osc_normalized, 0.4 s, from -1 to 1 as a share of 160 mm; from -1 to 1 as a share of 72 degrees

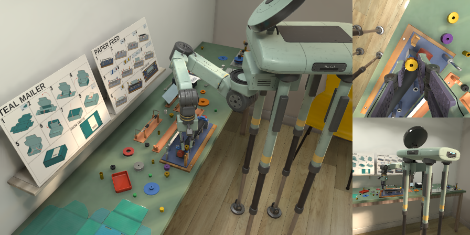R 476 160 890, 0 0 -100, 99 12 0, 22. Base. Camera 499 1197 1826, 2 -80 -61, -100 -2 0

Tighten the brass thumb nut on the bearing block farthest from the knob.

[0.002, -0.001, -0.001, 0.006, 0.002, -0.611, 0.84, 0.000, 0.000, 0.000]
